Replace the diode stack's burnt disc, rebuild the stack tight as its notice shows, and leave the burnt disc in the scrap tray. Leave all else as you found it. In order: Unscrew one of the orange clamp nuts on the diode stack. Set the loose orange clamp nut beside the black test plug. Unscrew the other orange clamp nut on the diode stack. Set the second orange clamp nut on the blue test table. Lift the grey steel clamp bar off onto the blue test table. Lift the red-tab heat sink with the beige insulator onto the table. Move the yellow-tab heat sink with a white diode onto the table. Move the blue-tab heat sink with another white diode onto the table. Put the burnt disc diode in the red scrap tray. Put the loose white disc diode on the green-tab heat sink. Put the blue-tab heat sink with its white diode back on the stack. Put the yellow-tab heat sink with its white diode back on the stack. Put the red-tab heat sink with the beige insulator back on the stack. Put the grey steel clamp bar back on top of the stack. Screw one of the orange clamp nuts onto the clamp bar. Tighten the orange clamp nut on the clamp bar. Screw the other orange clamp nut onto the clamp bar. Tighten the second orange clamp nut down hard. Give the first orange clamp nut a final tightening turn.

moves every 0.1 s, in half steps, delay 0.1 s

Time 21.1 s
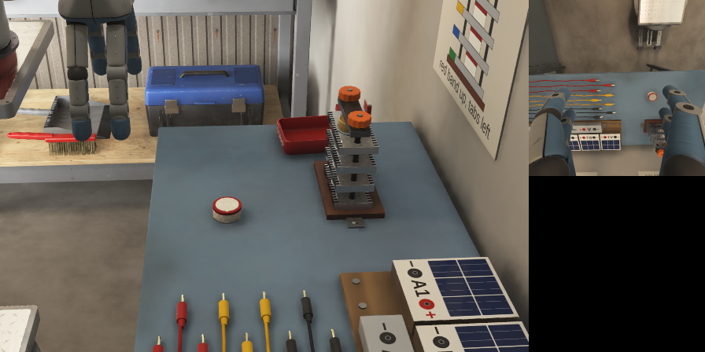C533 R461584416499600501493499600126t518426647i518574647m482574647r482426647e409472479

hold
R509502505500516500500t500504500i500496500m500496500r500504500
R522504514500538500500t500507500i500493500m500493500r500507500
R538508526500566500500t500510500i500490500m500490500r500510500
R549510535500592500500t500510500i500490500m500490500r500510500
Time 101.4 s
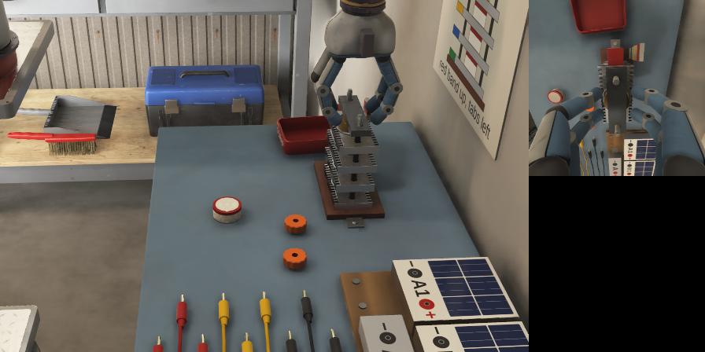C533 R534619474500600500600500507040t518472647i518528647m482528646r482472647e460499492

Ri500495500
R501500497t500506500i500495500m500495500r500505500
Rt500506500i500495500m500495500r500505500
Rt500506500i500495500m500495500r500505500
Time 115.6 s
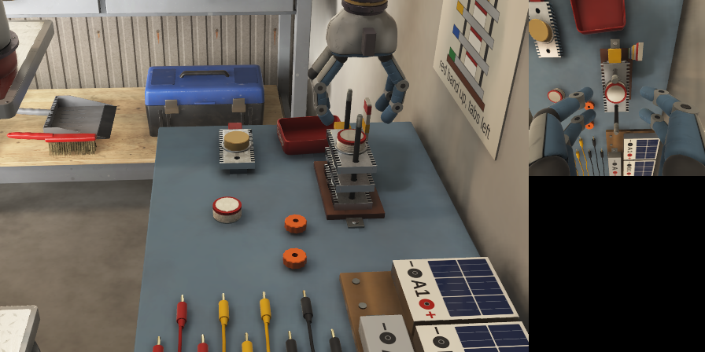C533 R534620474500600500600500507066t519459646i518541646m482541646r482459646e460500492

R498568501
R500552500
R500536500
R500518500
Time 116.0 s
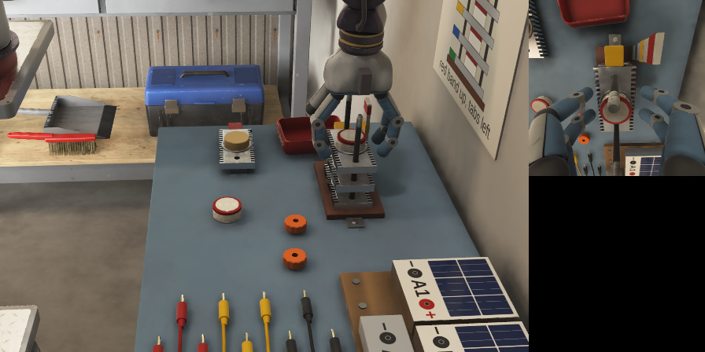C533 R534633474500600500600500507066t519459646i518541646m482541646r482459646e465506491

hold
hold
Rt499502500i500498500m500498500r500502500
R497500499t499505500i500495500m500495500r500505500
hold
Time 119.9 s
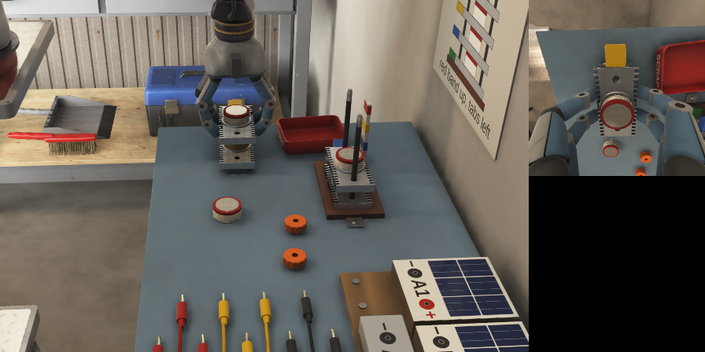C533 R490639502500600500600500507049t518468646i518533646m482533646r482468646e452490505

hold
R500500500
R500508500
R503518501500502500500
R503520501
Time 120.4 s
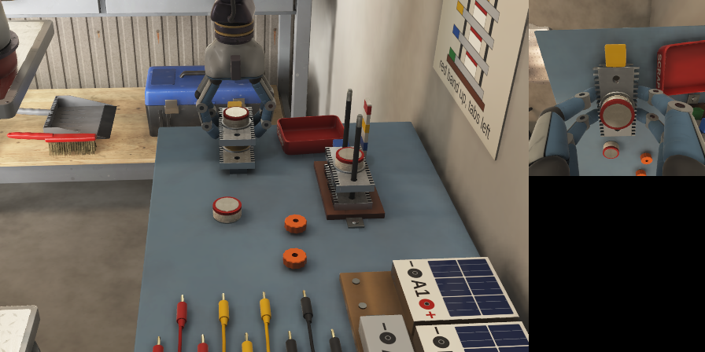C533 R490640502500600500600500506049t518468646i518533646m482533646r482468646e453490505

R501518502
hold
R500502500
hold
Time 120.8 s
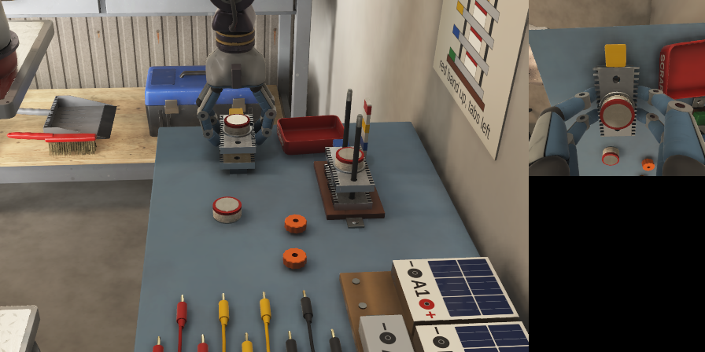C533 R491644502500600500600500506049t518468646i518533646m482533646r482468646e455493505

hold
R500502500t500521494i500469490m500469490r500531490
Rt500507499i500489498m500489498r500511498
Rt500499500i500500501m500500501r500500501
Ri500501500m500501500r500499500
hold
R500498500t500499500i500500499m500500499r500500499
R500480500t500498500i500502500m500502500r500498500
R500458500t500494500i500506500m500506500r500493500
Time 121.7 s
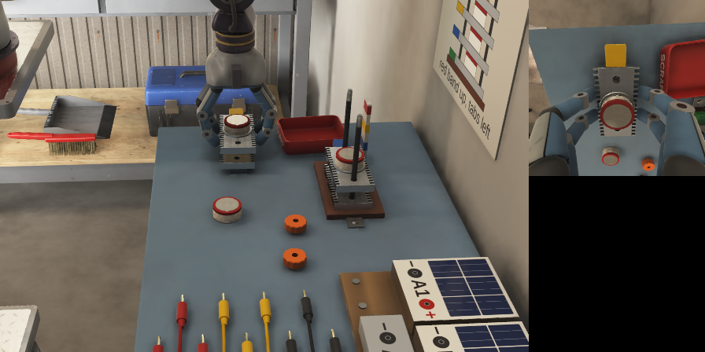C533 R491643502500600500600500506054t518465646i518535646m482535646r482465646e455493505

R499436498t500494500r500493500
R505424496t500496500r500496500
R517414488
R533410481
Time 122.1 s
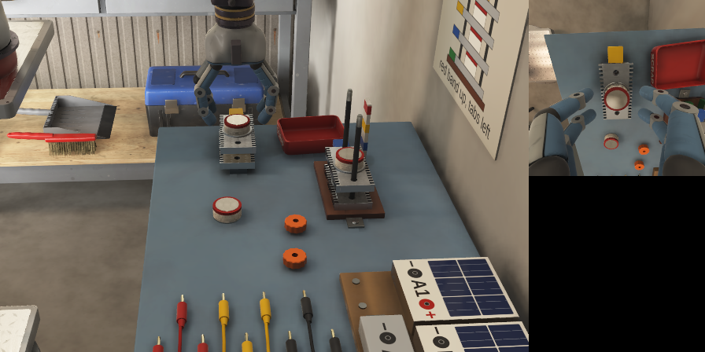C533 R491632501501600500600499506065t518459646i518541646m482541646r482459646e446485505

R553418467
R566432457
R578450449501498502500
R582460447
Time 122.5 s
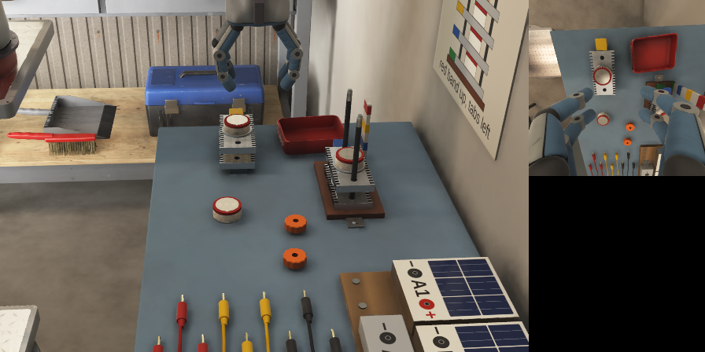C533 R501615495500600500600500506066t518459646i518541646m482541646r482459646e439480503

R587474445
R589482444
R588494442
R583502447
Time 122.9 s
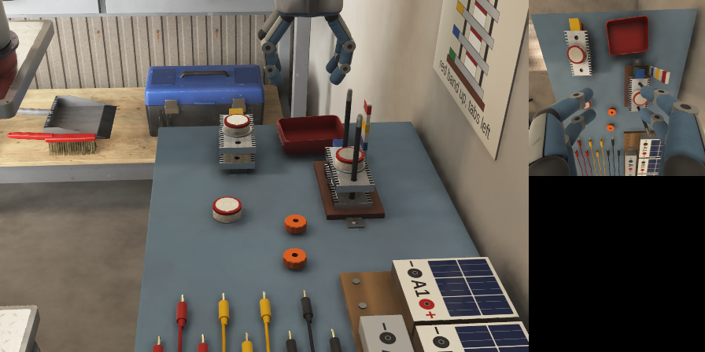C533 R519608484499600501600501507066t518459646i518541646m482541646r482459646e447486498

R566512457
R546520470
R524536485
R509554496
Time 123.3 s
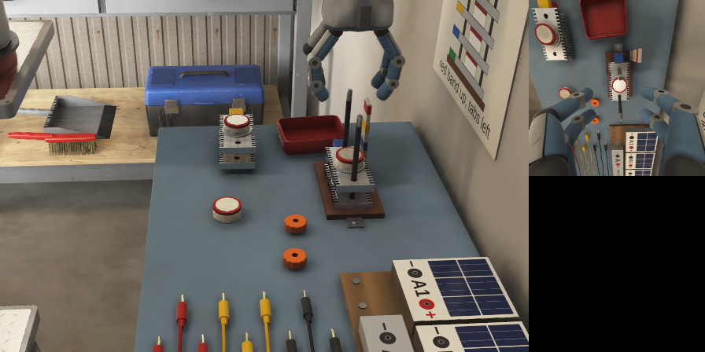C533 R533610475499600501600501507066t518459646i518541646m482541646r482459646e456496493

R500568500
R500572500
R500576500
R500574500
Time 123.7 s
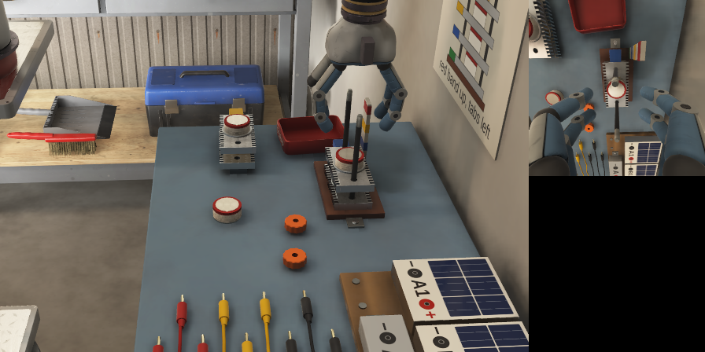C533 R534623474500600500600500507066t518459646i518541646m482541646r482459646e462502491

R500572500
R500564500
R500550500
R500534500
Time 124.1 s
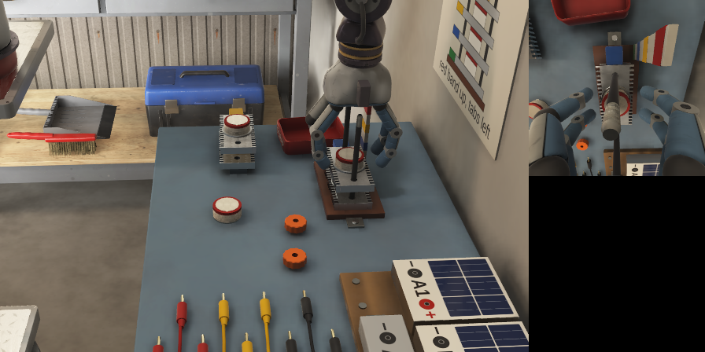C533 R534638474500600500600500507066t518459646i518541646m482541646r482459646e468510490

R500518500
hold
hold
hold
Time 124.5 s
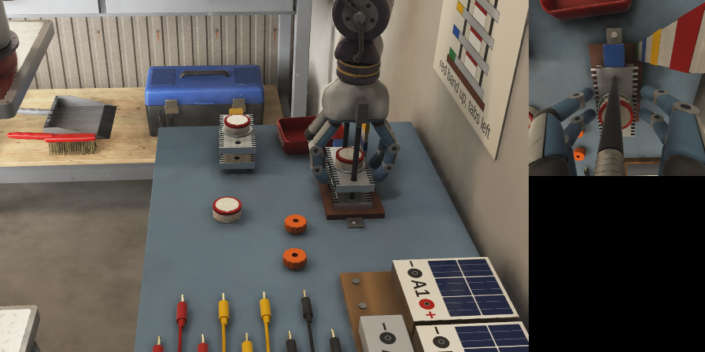C533 R534643474500600500600500507066t518459646i518541646m482541646r482459646e469513490

R500498500t500504500i500496500m500496500r500504500
R498496501t500505500i500495500m500495500r500505500
Ri500495500r500505500
Rt500505500i500495500m500495500r500505500
Rt500504500i500495500m500495500r500505500
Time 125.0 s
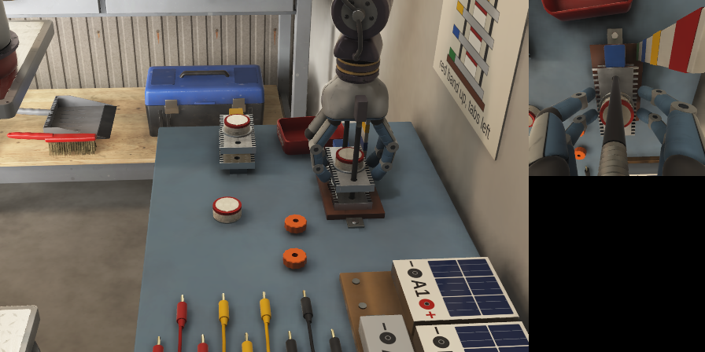C533 R534642474500600500600500507058t518463646i518537646m482537646r482463646e469512490

Rt500504500i500495500m500495500r500505500
Rt500501500i500499500m500499500r500501500
Rt500511498i500484497m500484497r500516497
Rt500522494i500468490m500468490r500532490
Rt500530490i500459484m500459484r500541484
hold
R500496500
R500480500
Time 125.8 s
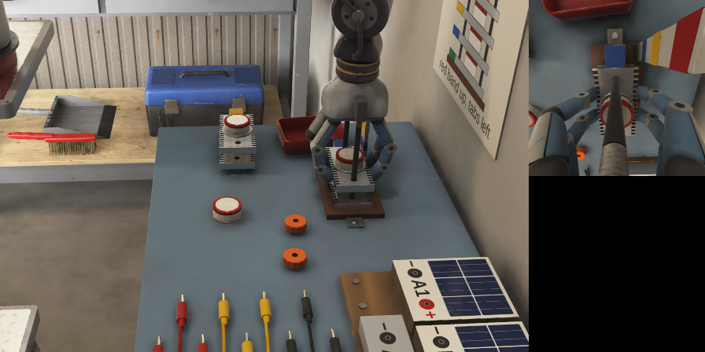C533 R534642474500600500600500507049t518467646i518533646m482533646r482467646e469512490

R500458500
R500438500
R500426500
R500420500
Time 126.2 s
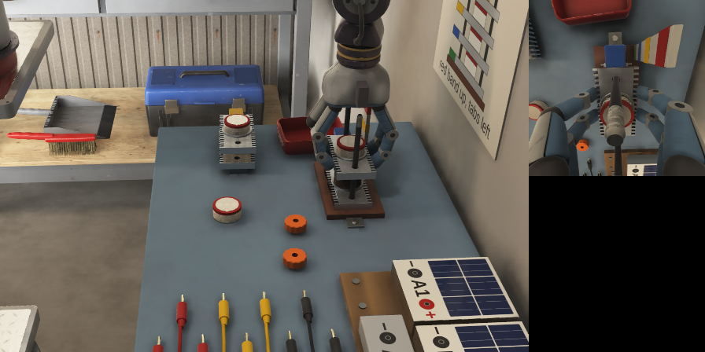C533 R534635474500600500600500507049t518467646i518533646m482533646r482467646e466508490

R500420500
R500422500
R500424500
R500426500
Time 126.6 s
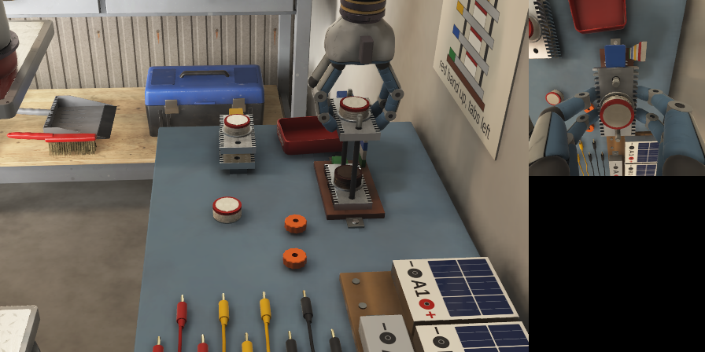C533 R534619474500600500600500507049t518467646i518533646m482533646r482467646e460500492

R498432501
R489452505
R476478515
R454502530
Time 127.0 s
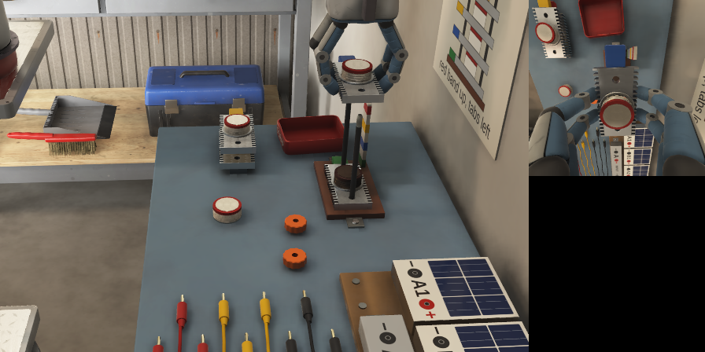C533 R533606475500600500600500507049t518467646i518533646m482533646r482467646e454494493

R436518542
R424530550
R419536554
R417538553
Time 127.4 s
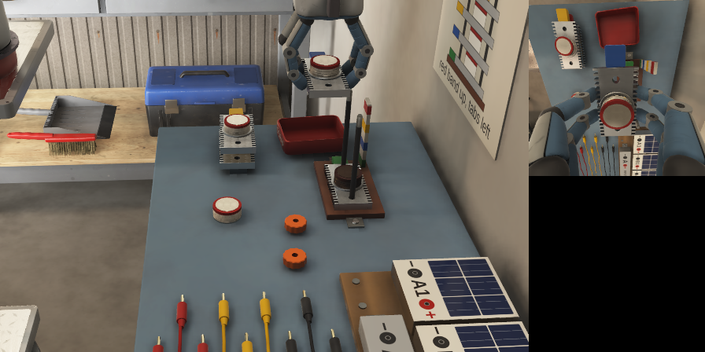C533 R521609483500600500600500507049t518467646i518533646m482533646r482468646e448487497

R418540553
R420544552
R422548551500502500500
R429550546
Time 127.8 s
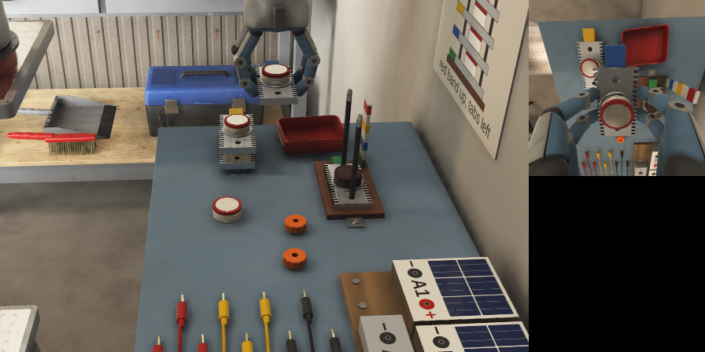C533 R504618493500600500600500507049t518467646i518533646m482533646r482467646e443483502

R440550538
R462544524
R483536512
R497520503
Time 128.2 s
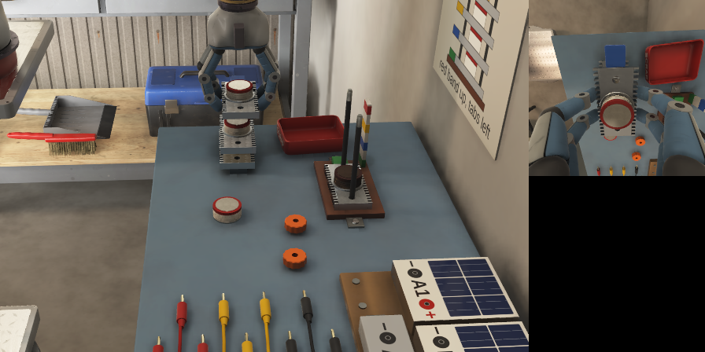C533 R491628501500600500600500506049t518467646i518533646m482533646r482467646e444483506

hold
hold
R500508500
R498518501
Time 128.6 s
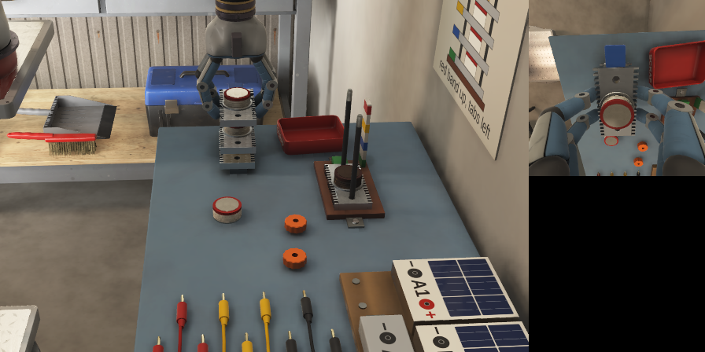C533 R491631502500600500600500506049t518467646i518533646m482533646r482468646e446485506

R498522501
R500516500
hold
hold
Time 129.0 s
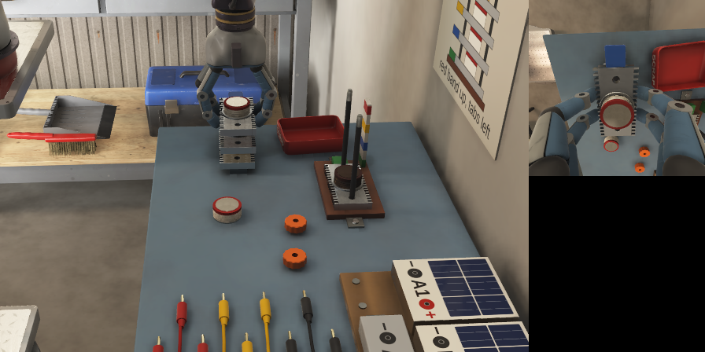C533 R491635502500600500600500506049t518467646i518533646m482533646r482468646e449487505

hold
R500502500t500521494i500469490m500469490r500531490
Rt500507499i500489498m500489498r500511498
Rt500499500i500500501m500500501r500500501
Ri500501500m500501500r500499500
hold
R498498501t500499500i500500499m500500499r500500499
R498480501t500498500i500502500m500502500r500498500
R500456500t500493500i500506500m500506500r500493500
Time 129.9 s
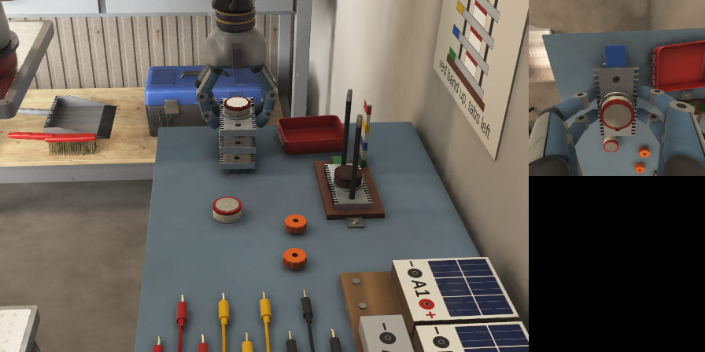C533 R491635502500600500600500506054t518465646i518535646m482536646r482465646e449487505

R503436497t500494500i500507500m500506500
R512428492501500497500t500496500i500504500m500504500r500496500
R534428478500500496500
R558434463499500494500
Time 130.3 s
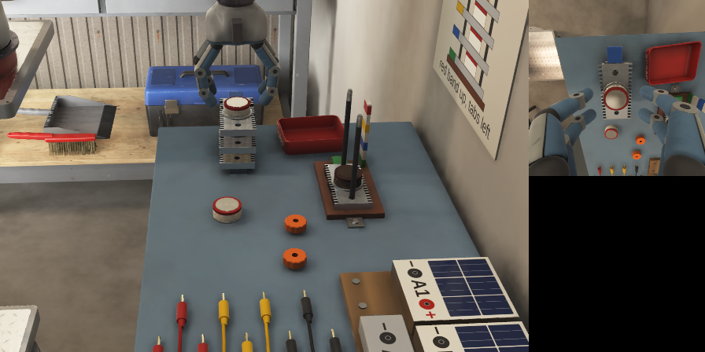C533 R492624501501600500600499506066t518459646i518541646m482541646r482459646e440481506

R576448450499500494500
R584460444501500493500
R589472440501498493500
R591478439499498494500
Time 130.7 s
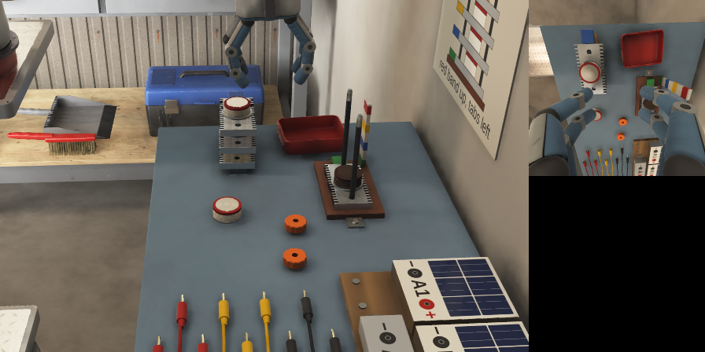C533 R506612492505600501600495506066t518459646i518541646m482541646r482459646e439480502

R592488441499500492500
R588492442500500491500
R576500450
R561510459499500494500
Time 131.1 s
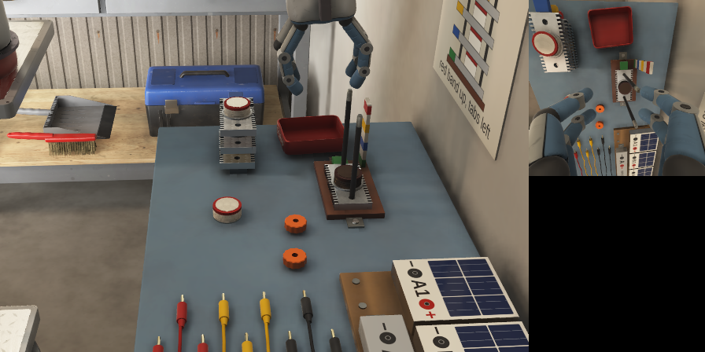C533 R525609480510599501599490507066t518459646i518541646m482541646r482459646e447487496

R534528478
R512546492
R502564499
R500574500
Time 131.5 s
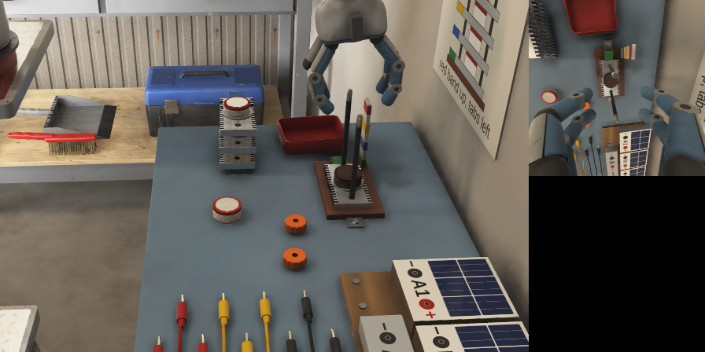C533 R534614474513599501599487507066t518459646i518541646m482541646r482459646e454493492

R500578500
R500576500
R500564500
R500546500
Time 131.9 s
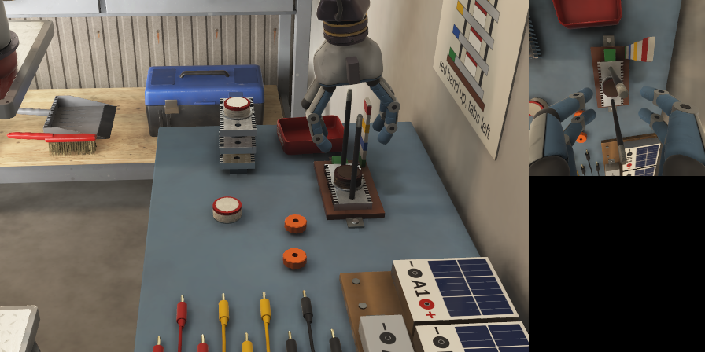C533 R534630474513599501599487507066t518459646i518541646m482541646r482459646e461501490

R500524500
hold
hold
hold
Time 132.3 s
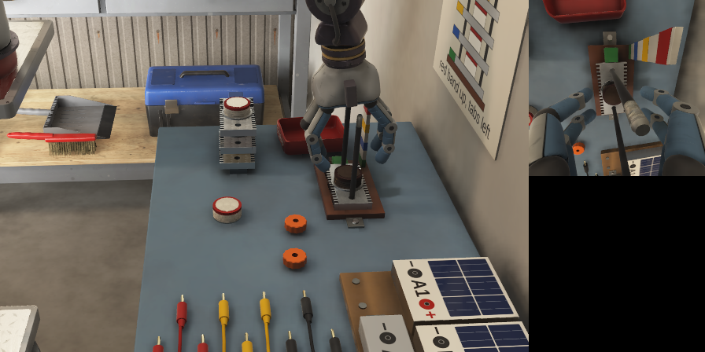C533 R534636474513599501599487507066t518459646i518541646m482541646r482459646e463504490

R498508501t500504500i500496500m500496500r500504500
R498516501t500507500i500493500m500493500r500507500
R498520501t500510500i500490500m500490500r500510500
R498518501t500503500i500497500m500497500r500503500
R498518501t500504500i500494499m500494499r500506499
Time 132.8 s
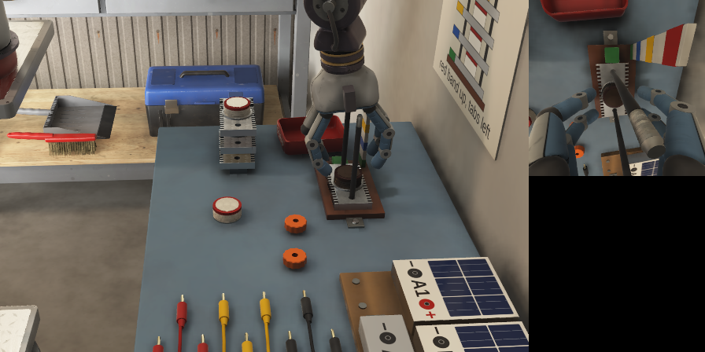C533 R533639474513599501599487507054t518465646i518535646m482535646r482465646e464506489

R500518500t500500501i500499500m500499500r500501500
R500516500t500504500i500496500m500496500r500504500
R500514500t500501500i500499500m500499500r500501500
R500514500t500505499i500493499m500493499r500507499
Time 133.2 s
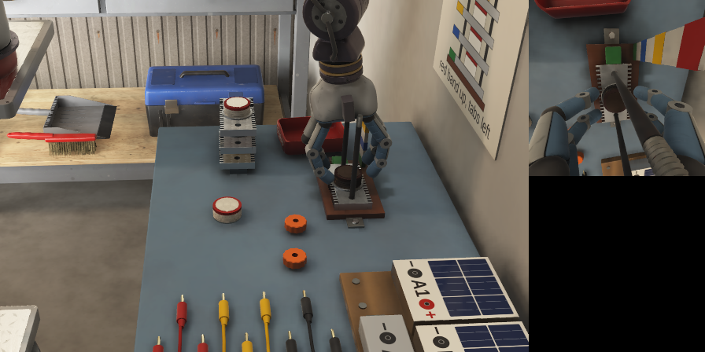C533 R533642474513599501599487507047t518468647i518532646m482532646r482469646e466508489

R500514500t500501500i500499500m500500501r500501500
Rm500500501
Rt500504500i500495500m500495500r500505500
R500500500t500501501i500500501m500499500r500500501
